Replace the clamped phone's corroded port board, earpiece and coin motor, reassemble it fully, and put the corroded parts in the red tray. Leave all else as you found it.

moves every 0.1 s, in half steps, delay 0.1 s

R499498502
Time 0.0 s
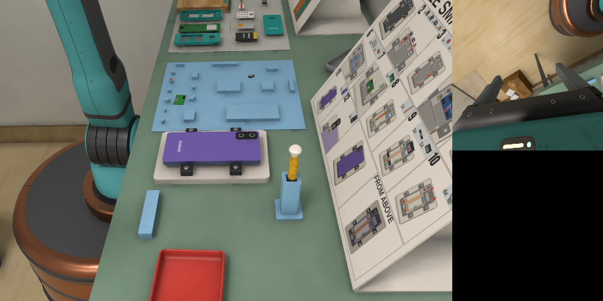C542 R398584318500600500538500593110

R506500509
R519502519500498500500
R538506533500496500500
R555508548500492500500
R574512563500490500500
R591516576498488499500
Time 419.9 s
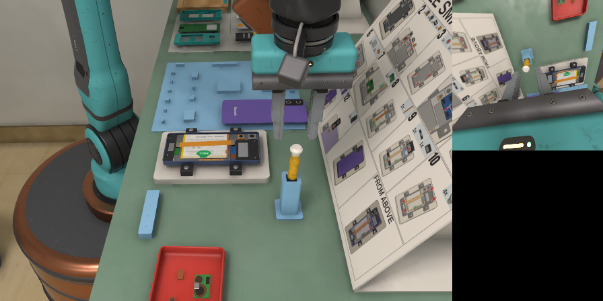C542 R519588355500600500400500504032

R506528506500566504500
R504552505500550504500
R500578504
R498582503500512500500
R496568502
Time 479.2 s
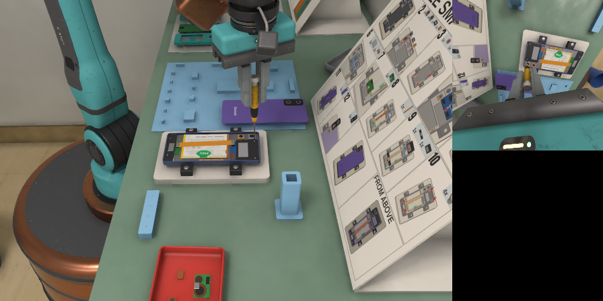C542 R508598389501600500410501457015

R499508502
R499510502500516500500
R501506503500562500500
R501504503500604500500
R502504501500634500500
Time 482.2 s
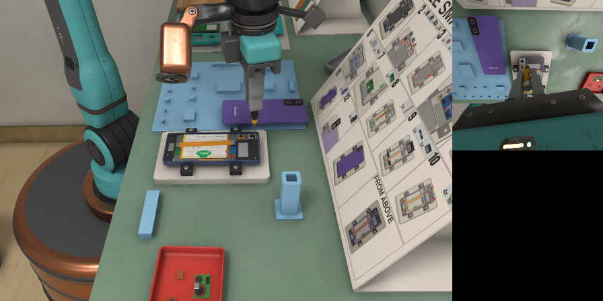C542 R508599388501600500512500401015

R499506502502616501500
R499504502500572500500
R499504502500534500500
hold
hold
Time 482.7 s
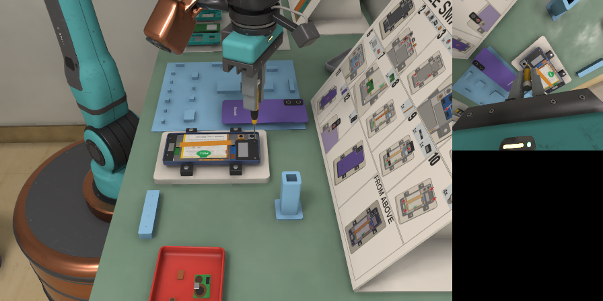C542 R508599388500600500453500412015

hold
R497498501
R499490502500494500500
R498488499500456500500
R498490499500412500500
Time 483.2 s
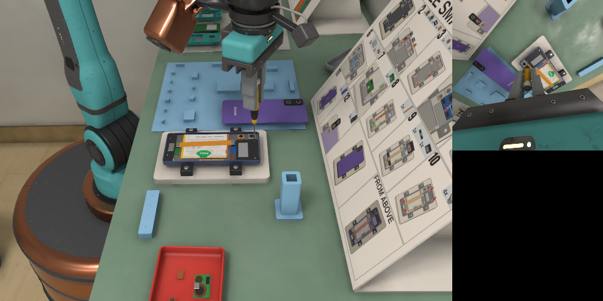C542 R508598388500600500453500412015

R498494499500374500500
R498496499500358500500
R500496500500352500500
R500496500498350499500
R500498500498348499500
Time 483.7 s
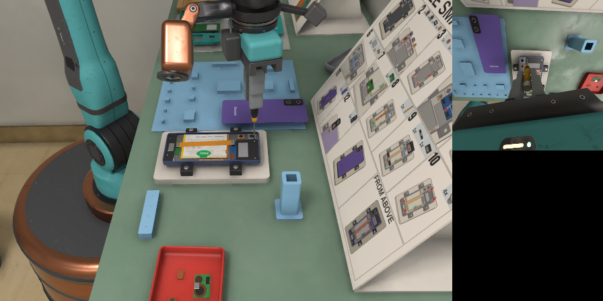C542 R508598388500600501533501406015

R500498500498348499500
R500498500498348499500
R502498501500348500500
R502498501500348500500
R502498501500348500500
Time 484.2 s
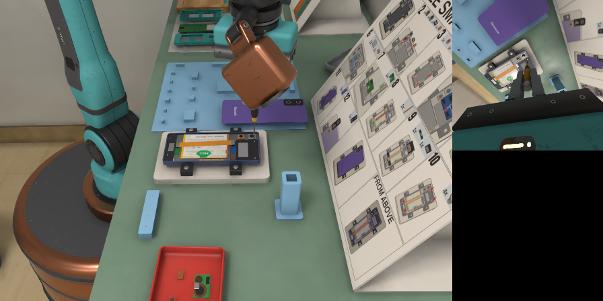C542 R508598388500600500598500478015

R502498501501348498500
R501498503501348498500
R500498504501348498500
R500498504501348498500
R500496504500348500500
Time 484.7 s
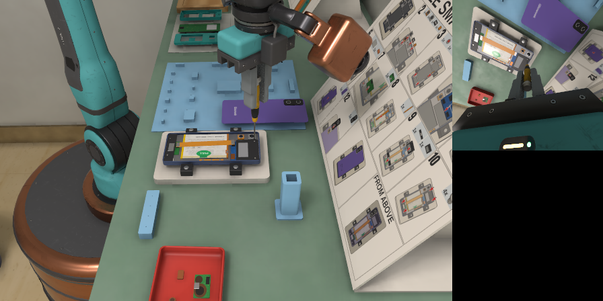C542 R509598388500600500570500572015

R500496504500348500500
R498498503500350500500
R498498503500350500500
R498498503502350501500
R498498503502348501500
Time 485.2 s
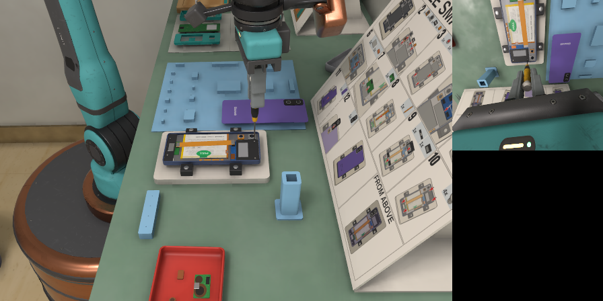C542 R509598388500600499477501597015

R495498504502348501500
R495498504500348500500
R494498501500348500500
R494498501500348500500
R496498500499348502500
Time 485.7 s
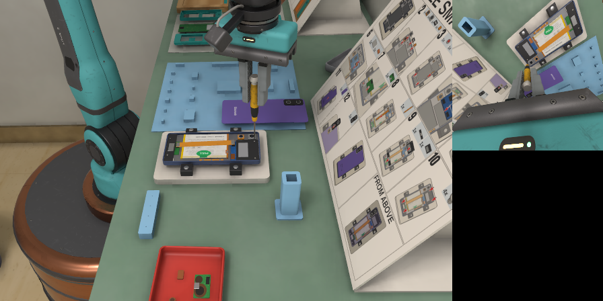C542 R508598389501600500405501532015

R496498500499348502500
R497498501499368502500
R497500501500410500500
R499504502
R499510502
